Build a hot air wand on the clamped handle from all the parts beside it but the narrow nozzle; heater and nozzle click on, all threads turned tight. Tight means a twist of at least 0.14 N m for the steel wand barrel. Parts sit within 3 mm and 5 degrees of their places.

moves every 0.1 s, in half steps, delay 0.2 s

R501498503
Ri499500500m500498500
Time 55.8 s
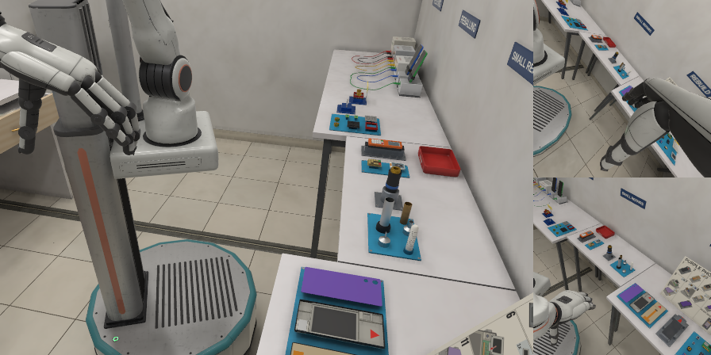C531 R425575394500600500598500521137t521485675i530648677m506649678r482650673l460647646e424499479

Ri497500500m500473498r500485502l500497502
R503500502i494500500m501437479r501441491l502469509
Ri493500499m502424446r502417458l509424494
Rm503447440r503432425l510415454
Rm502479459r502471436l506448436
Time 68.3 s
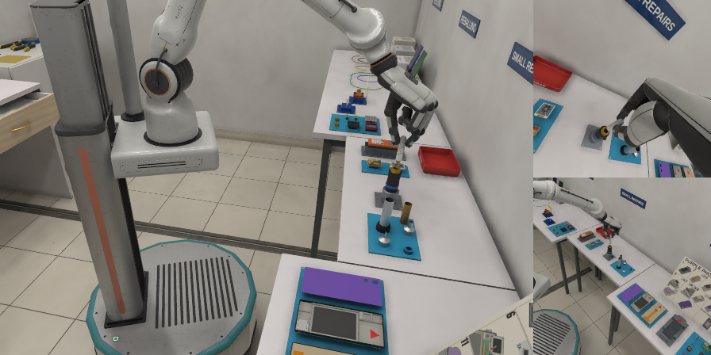C531 R593609474500600500591500458002t521548676i523580678m509563589r486560580l469559572e469500502

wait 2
R497506498
R497514498
R496516500
R497510501
R497508501
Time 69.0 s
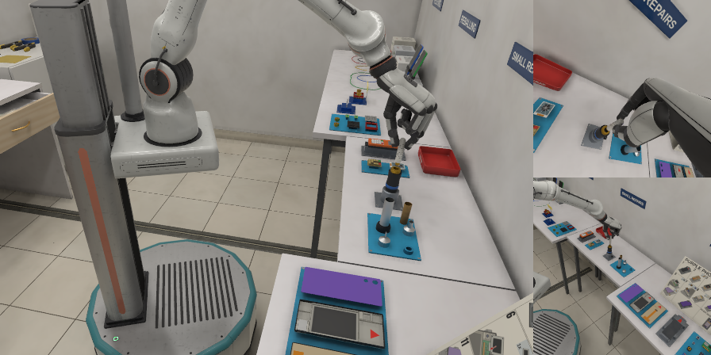C531 R593611474500600500591500458002t521548676i523580678m509563589r486560580l469559572e470500502

R497510501
R497510501
R498508499t503513497m500501500r500501499
hold
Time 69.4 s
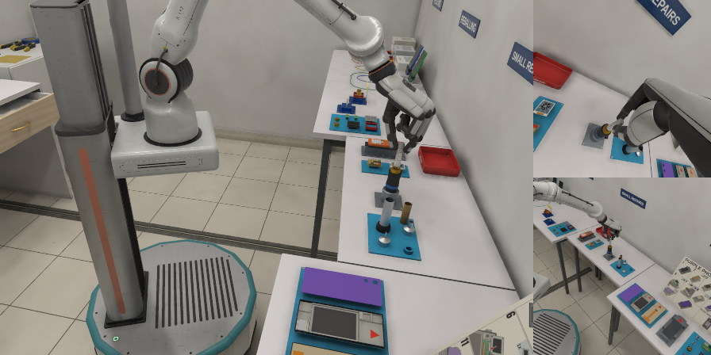C531 R593614474500600500591500458002t521548676i523580678m509563589r486560580l469559572e471501502

R497500501
hold
hold
hold
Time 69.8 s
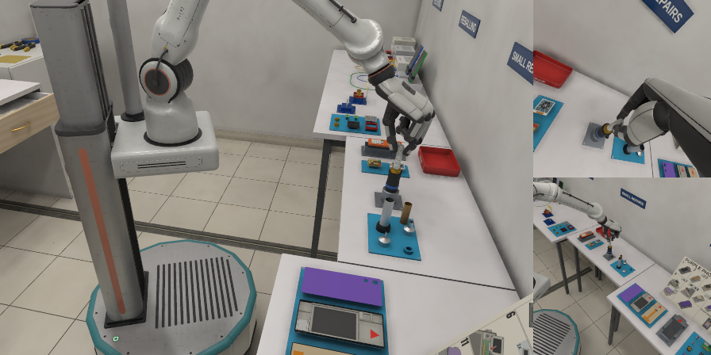C531 R593615474500600500591500458002t522549677i523580678m509564589r486561579l469559572e471501502

Rt501506498i501494498
Rt500499500i500499500
Ri500501500
Rt500499500i500502500
Rt501498500i500502500
Rt500497500i499503500
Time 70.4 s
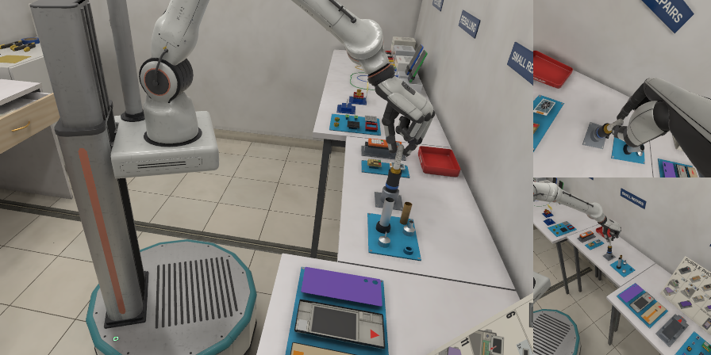C531 R593615474500600500591500458005t522547677i523582678m509564589r486561579l469559572e471501502

R498492499t500494500i499507500m500497504r500498505l501498505
R497484501t500497500m500499505
R497474501m500499510r500496506l501497508
R497466501t500501500r500498507l500499505
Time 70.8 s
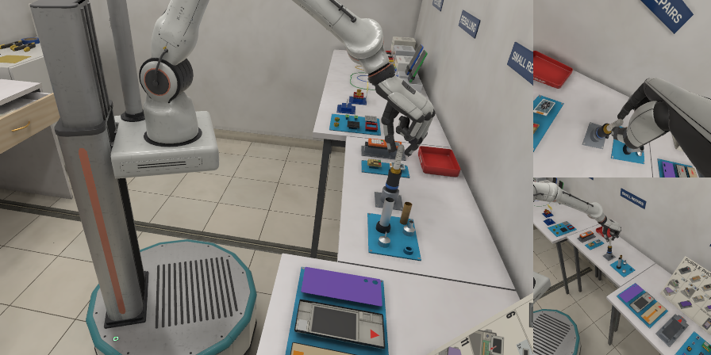C531 R593613474500600500591500458012t522542677i522588678m509562593r486559583l469558576e471501502

R497466501m500500504r500499506l500500504
R497474501m499500503r500501505l501500502
R498486499499498502500m499500503r500500503l501500502
R500494500r500500503l500500502
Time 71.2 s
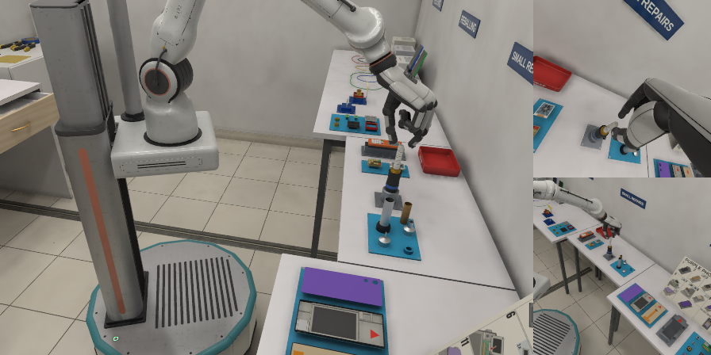C531 R592607474500600500591500458012t522542677i522590679m509562600r486557591l469556582e468499503

Rm500500503l500500502
Rm500500503
Rt499503500i500496500m500500503l501499501
Rt499505500i500494500
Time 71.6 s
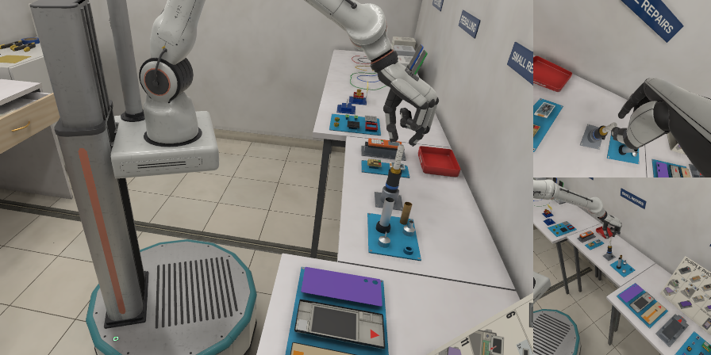C531 R593607474499600500591500459012t522542677i522590679m509562604r486557594l469556584e468500503

Rt499505500i500493500
Rt500505500i500493500
Rt500505500i501493500
Rt500505500i501493500
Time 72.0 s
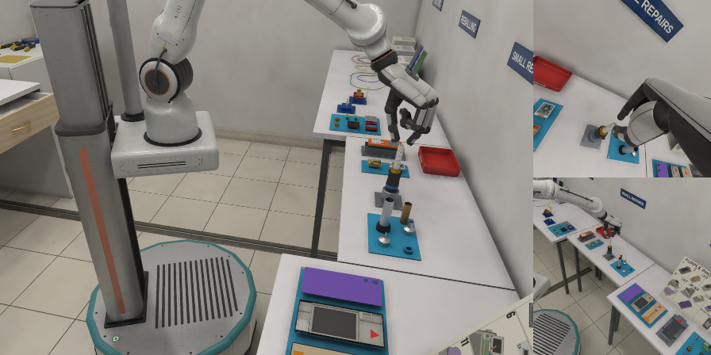C531 R593607474499600500591500459003t521548677i522582679m509562605r486557594l470555585e468500503

Rt500505500i501493500
Rt500505500
Rt500505500
R497502501t500505500
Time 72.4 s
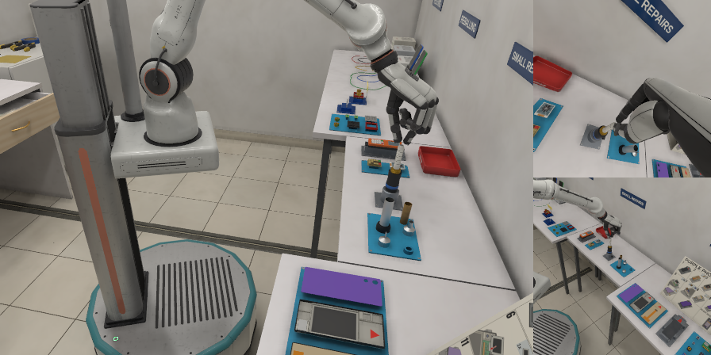C531 R593607474499600500591500459000t521554677i523574679m509562605r486557594l470555585e468500503

R497506501t500503499i500497499m500500499r500500499
R498508499t500503499i500497499m500500498r500500498l500500498
R498510499i500498499
R497512501
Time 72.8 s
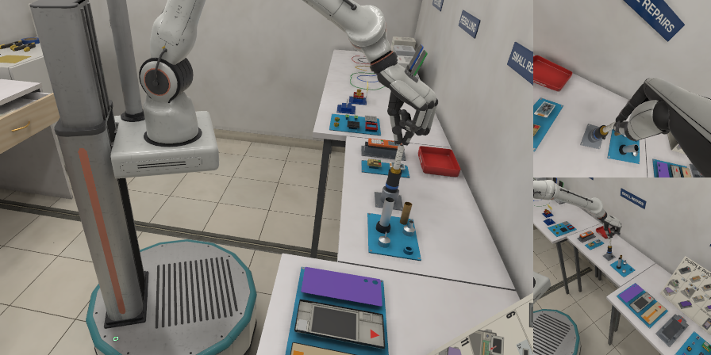C531 R593608474499600500591500459000t521555677i524572678m509562604r486557593l470555584e469500502

R497514501t501509497i502491497m500500499
R497520501t501509497m500500498r500501498l501500499
R496526500m500500498
R494528501m500500498l500501498
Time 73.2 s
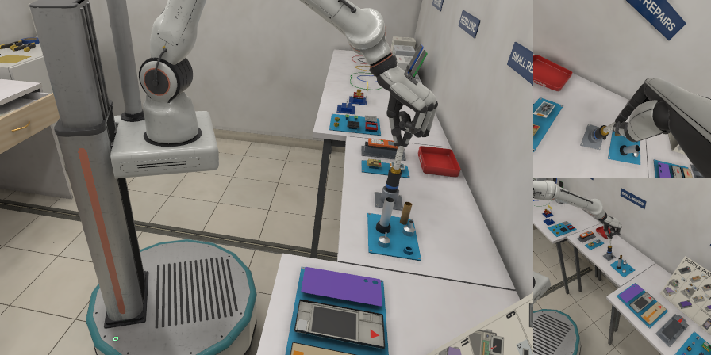C531 R593609474500600499591500459000t521554677i525570677m509562603r486557591l470556582e470500502

R494530501r500500499
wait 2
R494524501
R494516501
R494506501
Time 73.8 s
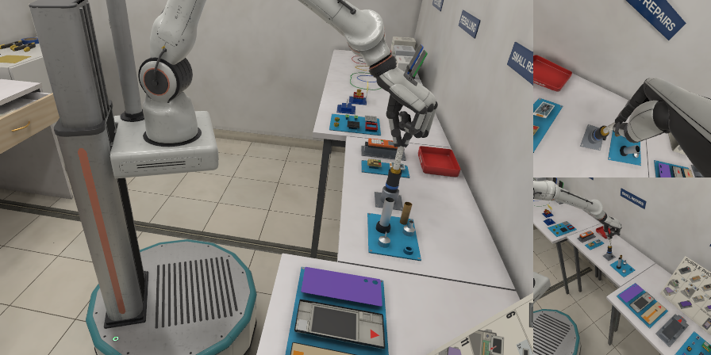C531 R593609473501600499591499459000t521553677i525569677m509562601r486557590l469556581e470500502

R494496501m500500499
R494484501
R497474501t500507499i499499500
R500472500t500507498i499500500m500500501l501500501
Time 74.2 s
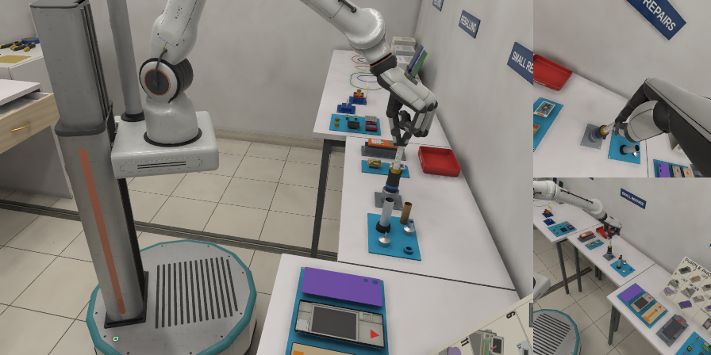C531 R592608474499600500591501459000t521553677i525569677m509562600r486557590l469556581e469500502

R497480501i499500500m500500502r499500501
R497488501t501505499i500501500m500500503r500500502l501499502
Rt501511497i501492497m500500501r500500501l500499501
Rm500500498r500501498l500500499
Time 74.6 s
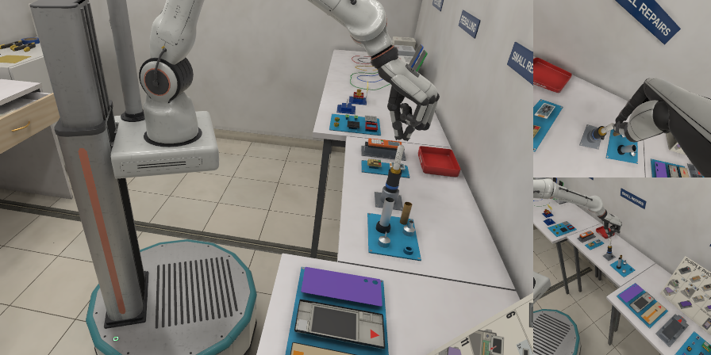C531 R592604474499600500591500459000t521555677i524573678m509562602r486557591l470556582e467499503

Rt501504499i500500499m500500499r500500499l500500499
Rt501503499i500502501m500500501l501500500
Rt501503499i500503501m500500503r500500502l501500502
Rr500500502
Rt500504499i500500499l500500501
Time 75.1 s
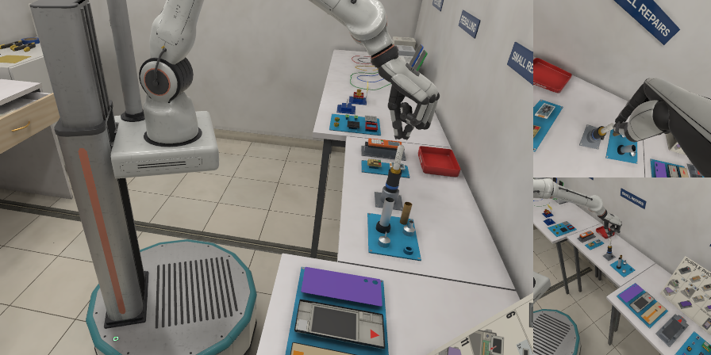C531 R593604474499600500591500459000t521554677i524572678m509562602r486557590l470556582e467499503

Rm500500499r499500500
Rt501503499i500501500l500500499
Rt501503499m500500499l501500500
Ri500503501m500500501r500500501
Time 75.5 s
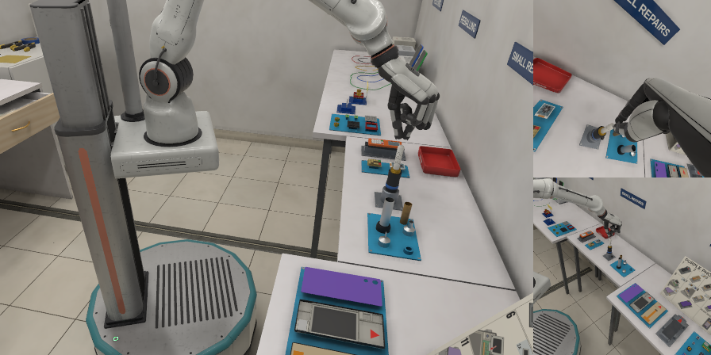C531 R593604474499600500591500459000t521554677i524571678m509562603r485557592l470556583e467499503

Rl500500501
hold
Rt500505498i500499499m500500499r500500499l500500499
Rm500500497r500500497l501500497
Rt500503499i500500499m500500497
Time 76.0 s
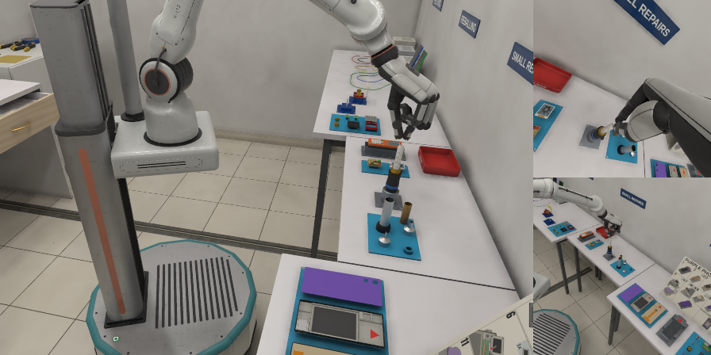C531 R593604474499600500591500459000t521554677i524573678m509562604r486557593l469556584e467499503

hold
Rm500500499r500501499
Ri500502500
Ri500503500
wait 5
Rt501504498i500503500
Rt500504498i500504500
Ri500503500
R498498499i500503500m500500499r500500499l500501499
R499494494t500498499i499509501m500500501r500500501l500501500
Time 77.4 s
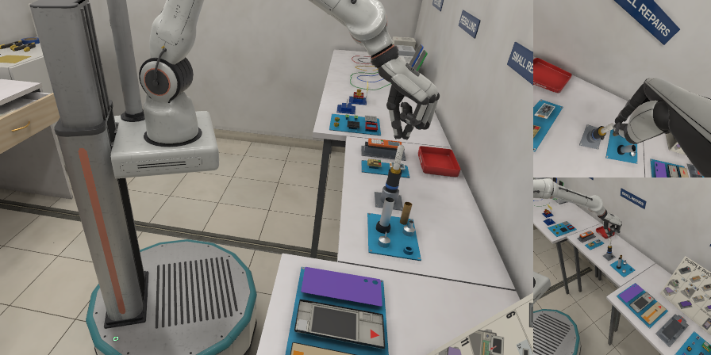C531 R593604474499600500591500459000t521553676i525570678m509562600r486558589l470556581e467499503

R501490487t500487500i497524503m500500503r500500503l500500502
R504496472t500478500i497532503m500500505
R503508457i497527500m500500504r500500503l500500502
R505526444i499512498l501500502
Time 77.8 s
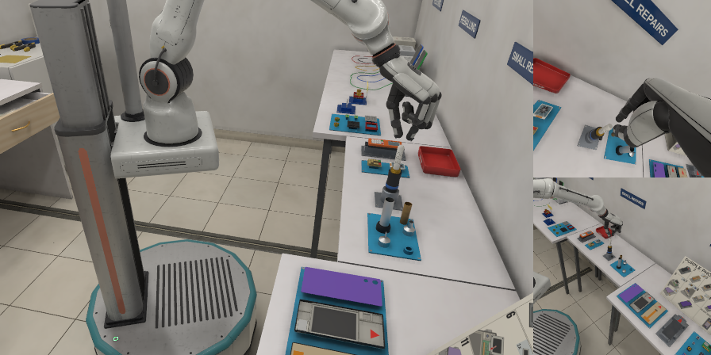C531 R593603470499600499591500459014t521541676i523591681m509562603r486558591l469556582e468499502

R506542435t500497500r500499502
R503556436t501500500l501499501
R501564442t500501500
R501570453499502497500
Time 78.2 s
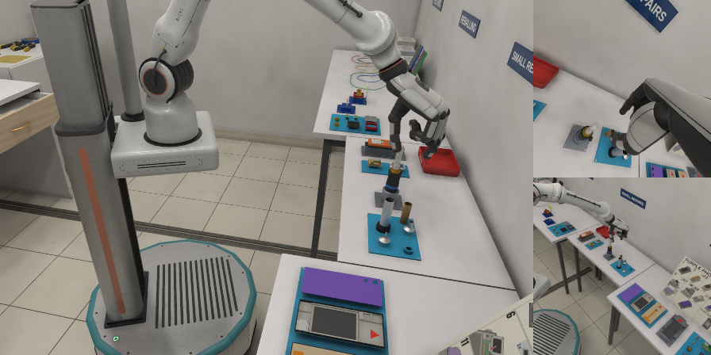C531 R595612457499600500591501459030t521531676i522602679m509562605r486557594l470556584e474503496

R499574464
R497566479
R498554489t500501501
R498538496
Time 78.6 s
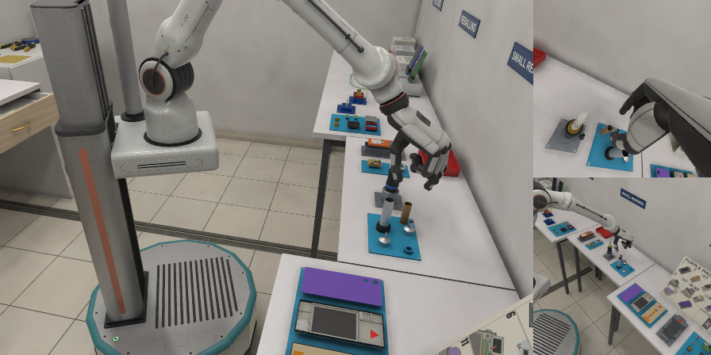C531 R595628449499600501591501459030t521531676i522603679m509562605r486557594l470555584e482509491

R498524499t500501500
R497510501
hold
hold
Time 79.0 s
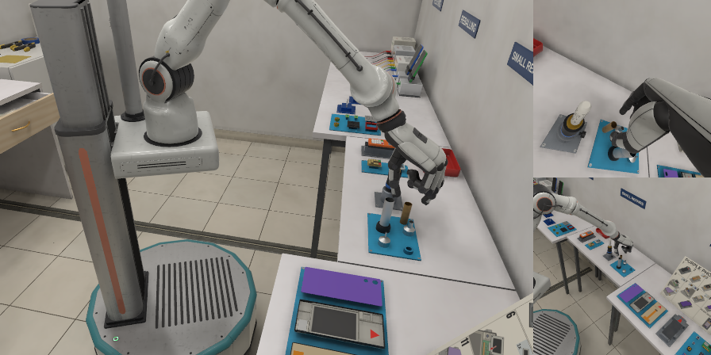C531 R595634448500600500591500458028t521533677i522603679m509562605r486557594l470555584e484511489

hold
hold
R497512501t500504500i499496500
R498526503
R498532503t500504500i499495500
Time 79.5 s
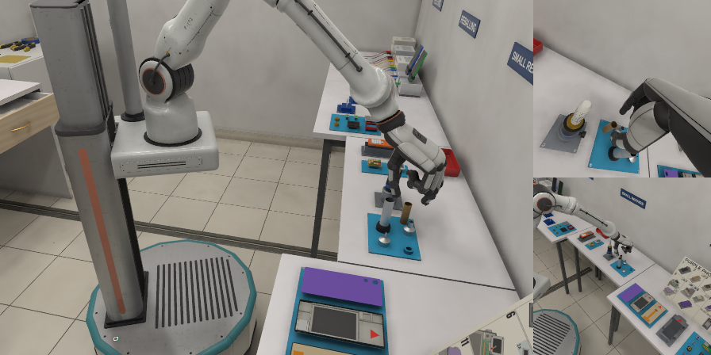C531 R595635448500600500591500458027t521533676i522602679m509562605r486557594l470555584e485511489

R499528502t500503500i500495499
R497522501t500503500i500495499
R497518501t500503500i500496500
R497510501t500503500
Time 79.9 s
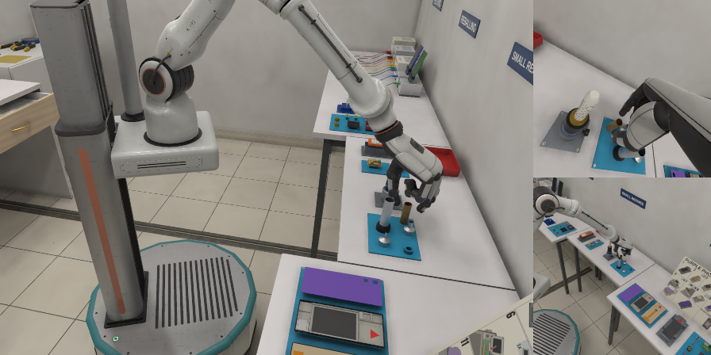C531 R595642449500600500591500458020t521538676i521596678m509562605r486557594l470555584e487513488

Rt500503500i500497500
Rt500504500i500496500
Rt500504500
Rt500504500i501496500
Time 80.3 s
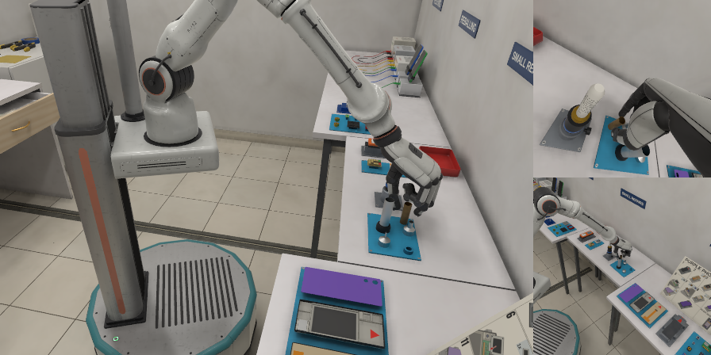C531 R595644449500600500591500458014t521542676i522593679m509562605r486557594l470555584e488514488

Rt500504500i501496500
Rt500504500i501496500
Rt500504500i500496500
Rt500504500i500496500
